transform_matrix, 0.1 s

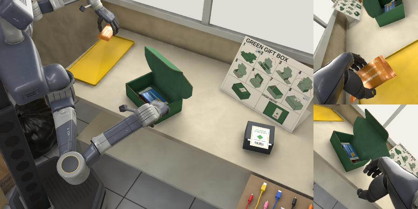R 397 -384 166, 17 12 -98, 80 56 21, 47, tips 15 16 124, 21 78 125, 4 78 125, -13 78 121, -28 80 109. L 589 321 139, 0 1 -100, -53 85 1, 67, tips 15 -6 124, 21 -88 125, 4 -88 125, -13 -88 121, -28 -84 109. Base. Camera -214 -1194 1263, 43 56 -71, 80 -59 2
right matrix: -0.572 0.803 0.168 0.397 0.820 0.559 0.120 -0.384 0.002 0.206 -0.979 0.166; gripper: 0.047; thumb: 0.015 0.016 0.124; index: 0.021 0.078 0.125; middle: 0.004 0.078 0.125; ring: -0.013 0.078 0.121; little: -0.028 0.080 0.109
left matrix: -0.846 -0.534 0.001 0.589 -0.533 0.846 0.010 0.321 -0.006 0.008 -1.000 0.139; gripper: 0.067; thumb: 0.015 -0.006 0.124; index: 0.021 -0.088 0.125; middle: 0.004 -0.088 0.125; ring: -0.013 -0.088 0.121; little: -0.028 -0.084 0.109
base: 0.000 0.000 0.000

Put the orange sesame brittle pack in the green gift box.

right matrix: -0.572 0.803 0.168 0.397 0.820 0.559 0.120 -0.384 0.002 0.206 -0.978 0.166; gripper: 0.046; thumb: 0.015 0.017 0.124; middle: 0.005 0.078 0.125; ring: -0.012 0.079 0.121
left matrix: -0.779 -0.627 -0.004 0.575 -0.627 0.779 -0.001 0.271 0.004 0.001 -1.000 0.144; gripper: 0.052; thumb: 0.015 -0.021 0.124; index: 0.021 -0.080 0.125; middle: 0.004 -0.084 0.125; ring: -0.012 -0.086 0.122; little: -0.028 -0.085 0.109
